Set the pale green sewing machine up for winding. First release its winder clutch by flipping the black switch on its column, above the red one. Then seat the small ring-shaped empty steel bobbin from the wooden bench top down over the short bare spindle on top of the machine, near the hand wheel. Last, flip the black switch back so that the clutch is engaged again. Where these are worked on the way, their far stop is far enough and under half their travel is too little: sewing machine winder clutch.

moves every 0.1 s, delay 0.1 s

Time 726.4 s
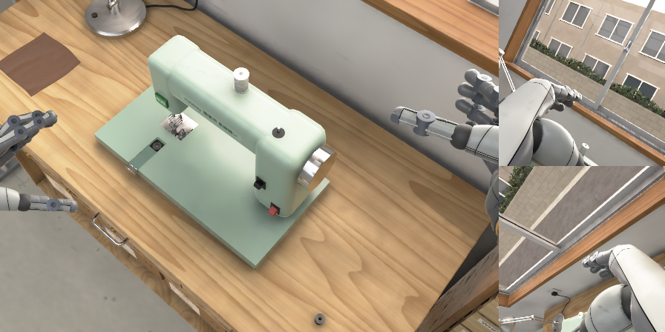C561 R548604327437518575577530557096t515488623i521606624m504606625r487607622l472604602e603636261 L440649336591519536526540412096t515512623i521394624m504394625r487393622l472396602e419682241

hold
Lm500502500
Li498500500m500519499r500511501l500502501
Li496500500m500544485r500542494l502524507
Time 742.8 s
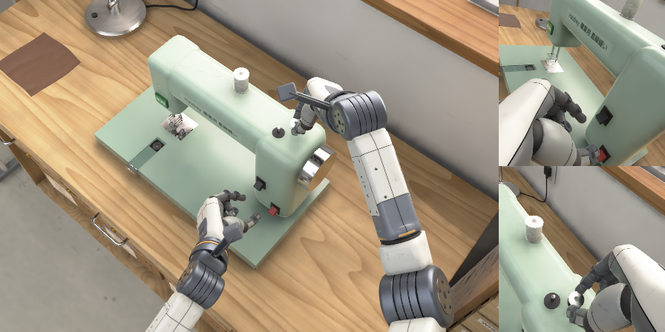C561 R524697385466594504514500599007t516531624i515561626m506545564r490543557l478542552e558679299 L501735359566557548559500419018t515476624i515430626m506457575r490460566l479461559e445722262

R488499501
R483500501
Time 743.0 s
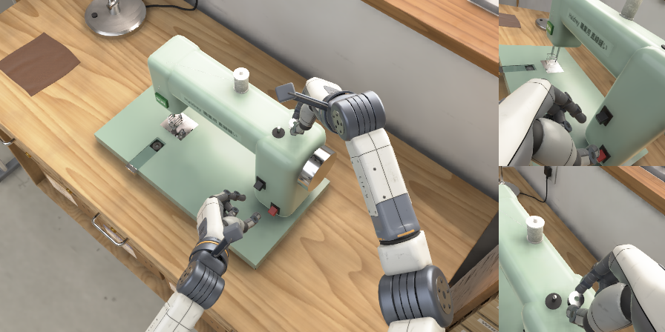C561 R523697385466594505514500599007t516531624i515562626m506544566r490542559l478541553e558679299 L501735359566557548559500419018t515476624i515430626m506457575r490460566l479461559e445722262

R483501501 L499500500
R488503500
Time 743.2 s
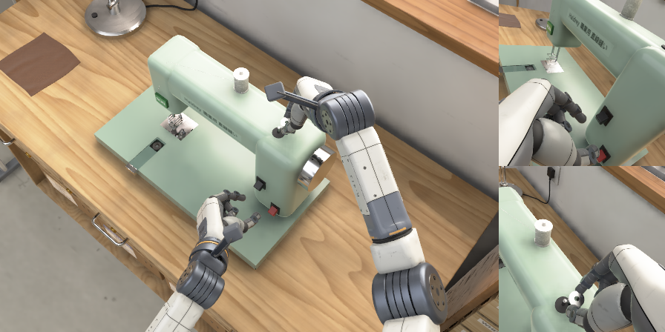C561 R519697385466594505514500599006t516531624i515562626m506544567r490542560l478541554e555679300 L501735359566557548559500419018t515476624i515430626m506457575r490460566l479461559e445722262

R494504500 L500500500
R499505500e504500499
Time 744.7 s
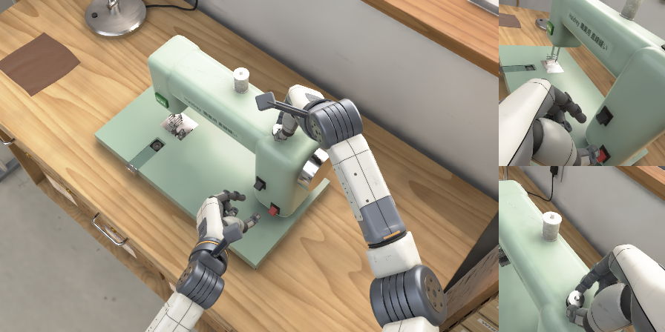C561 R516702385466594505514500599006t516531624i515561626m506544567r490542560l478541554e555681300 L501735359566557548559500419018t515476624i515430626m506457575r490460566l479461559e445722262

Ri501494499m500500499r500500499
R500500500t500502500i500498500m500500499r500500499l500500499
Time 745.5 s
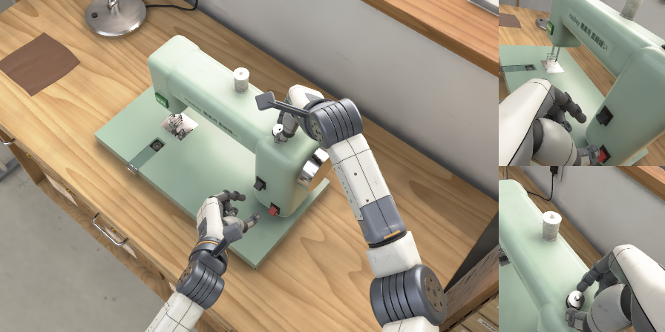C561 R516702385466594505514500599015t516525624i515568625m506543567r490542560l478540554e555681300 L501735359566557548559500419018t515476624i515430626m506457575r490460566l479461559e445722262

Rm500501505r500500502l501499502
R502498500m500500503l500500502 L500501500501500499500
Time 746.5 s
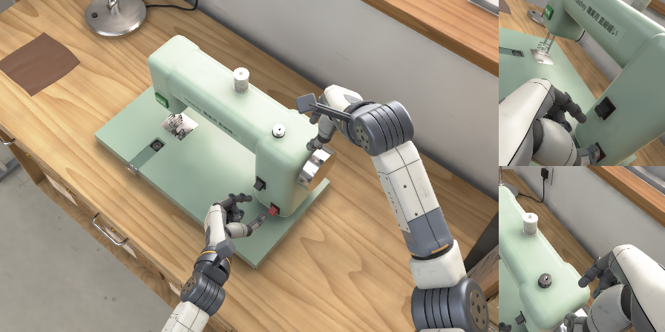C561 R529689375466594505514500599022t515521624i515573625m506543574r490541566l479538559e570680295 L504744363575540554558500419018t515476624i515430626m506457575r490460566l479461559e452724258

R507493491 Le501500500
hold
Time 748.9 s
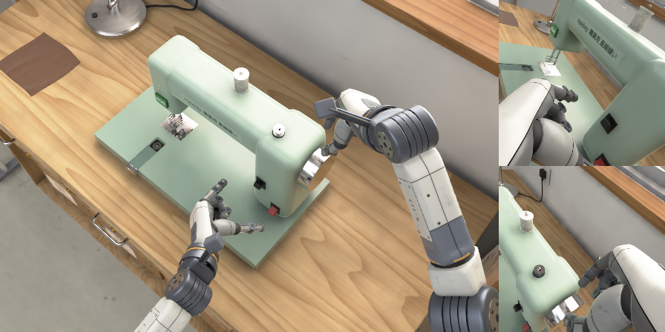C561 R534684369466594505514500599022t515521624i515573625m506543574r490540566l478539560e574679293 L497734360571547552559500419071t515511623i516393623m506457575r490460566l479461559e436721261

L488480497495500506500i500501500
L494490499
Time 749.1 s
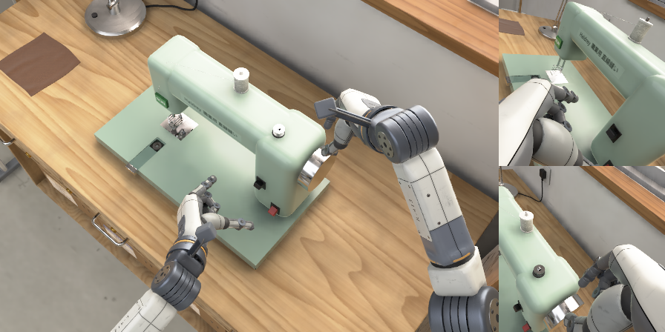C561 R534684368466594505514500599022t515521624i515573625m506543574r490540566l478539560e574679293 L492727359568554550559500419072t515512623i515393623m506457575r490460566l479461559e431717264

L497496500499501502500
hold
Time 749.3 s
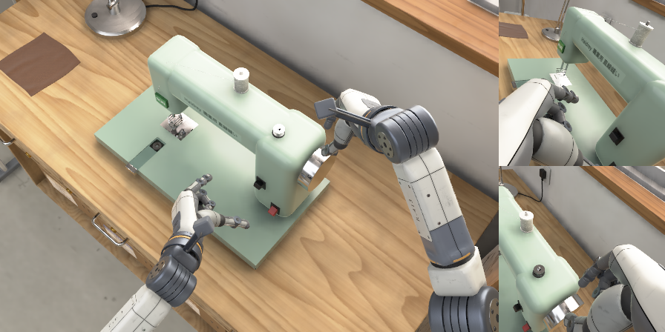C561 R534684368466594505514500599022t515521624i515573625m506543574r490540566l478539560e574679293 L491725358567557548559500419072t515512623i516395624m506457575r490460566l479461559e429716266

L500500500500500500500
hold
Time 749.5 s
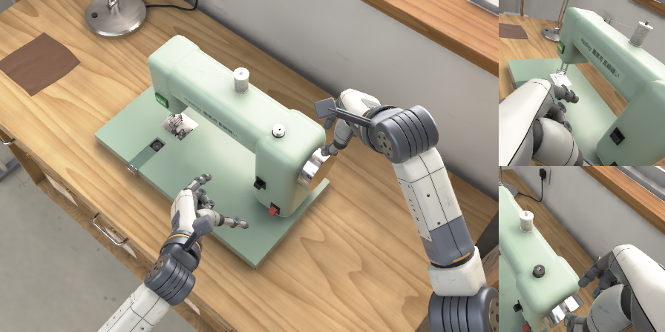C561 R534684369466594505514500599022t515521624i515573625m506543574r490540566l478539560e574679293 L490725358566558548558500419072t515512623i516394623m506457575r490460566l479461559e429715266

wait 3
L500500501
L501500501
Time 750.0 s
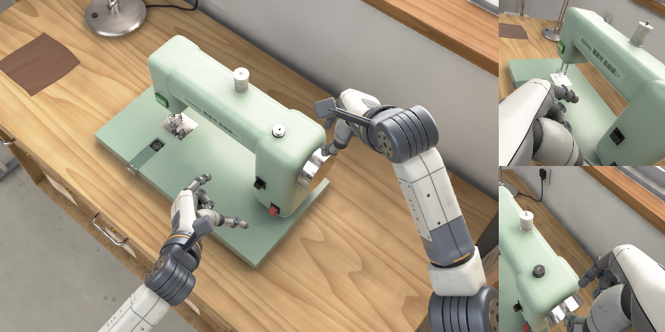C561 R534684369466594505514500599022t515521624i515573625m506543574r490540566l478539560e574679293 L490725358566557548559500419072t515512623i516394623m506457575r490460566l479461559e429715266

hold
hold
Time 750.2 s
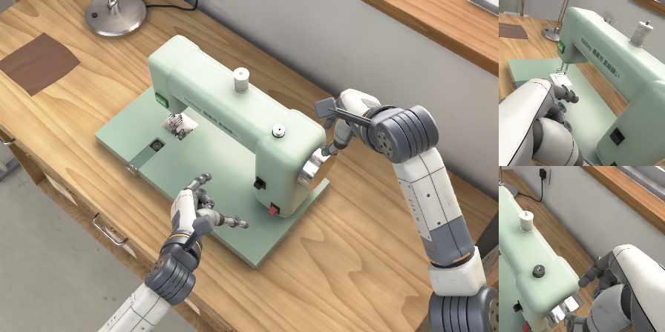C561 R534684369466594505514500599022t515521624i515573625m506543574r490540566l478539560e574679293 L491725359566557548559500419072t515512623i516394623m506457575r490460566l479461559e429715266

hold
hold
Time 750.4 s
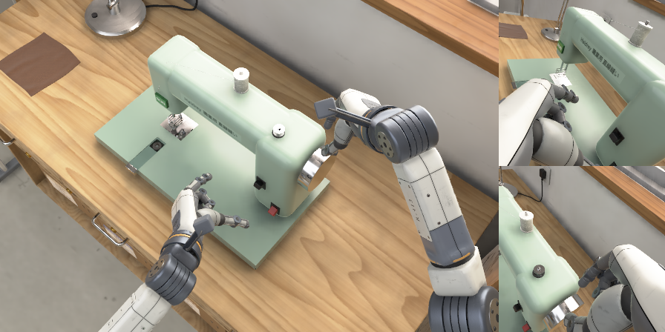C561 R534684369466594505514500599022t515521624i515573625m506543574r490540566l478539560e574679293 L491725359566557548559500419072t515512623i516394623m506457575r490460566l479461559e429715266

hold
hold
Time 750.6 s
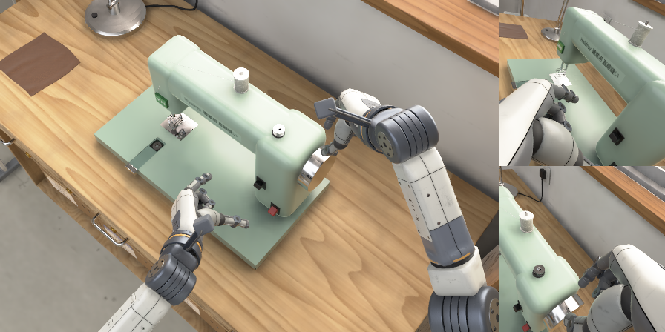C561 R534684369466594505514500599022t515521624i515573625m506543574r490540566l478539560e574679293 L491725359566557548559500419072t515512623i516394623m506457575r490460566l479461559e429715266

hold
hold
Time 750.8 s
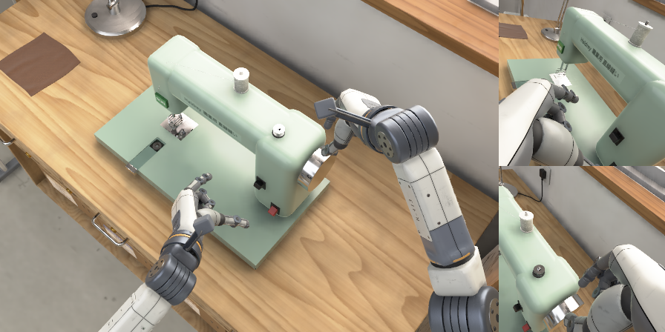C561 R534684369466594505514500599022t515521624i515573625m506543574r490540566l478539560e574679293 L491725359566557548559500419072t515512623i516394623m506457575r490460566l479461559e429715266

hold
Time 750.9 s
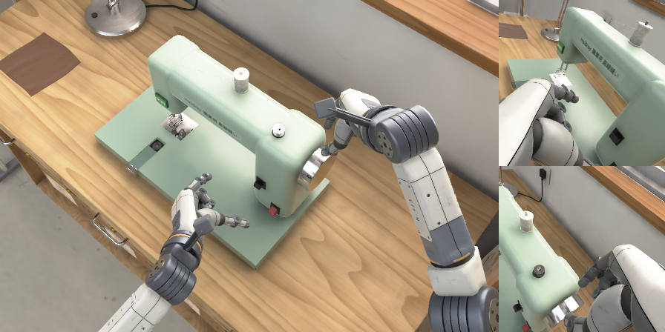C561 R534684369466594505514500599022t515521624i515573625m506543574r490540566l478539560e574679293 L491725359566557548559500419072t515512623i516394623m506457575r490460566l479461559e429715266

hold
hold
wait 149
done
